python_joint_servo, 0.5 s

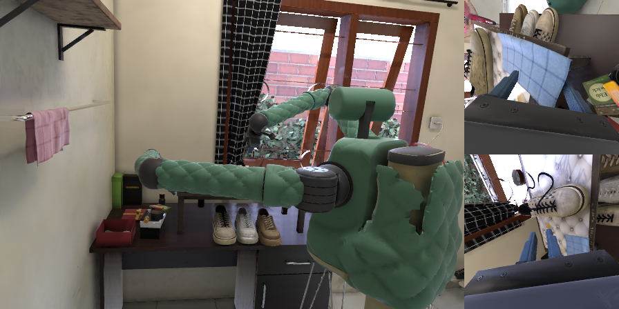R joints 129 28 -111 124 79 -96 33, 674 -69 1182, 59 -39 -71, -59 39 -71, 20. L joints 90 38 -95 69 136 -87 -5, 896 195 965, -38 -59 -71, 39 60 -70, 88. Torso joints 626. Base. Camera -454 1101 1457, 72 -67 -19, -67 -74 6
right.servo_j([2.247, 0.487, -1.937, 2.165, 1.386, -1.668, 0.574])
right.gripper.move(0.020)
left.servo_j([1.563, 0.657, -1.663, 1.206, 2.374, -1.518, -0.091])
left.gripper.move(0.088)
torso.move(0.626)
base.move(0.000, 0.000, 0.000)

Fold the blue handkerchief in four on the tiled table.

right.servo_j([2.250, 0.484, -1.944, 2.165, 1.386, -1.662, 0.578])
left.servo_j([1.589, 0.660, -1.660, 1.213, 2.388, -1.535, -0.072])
left.gripper.move(0.048)
torso.move(0.629)
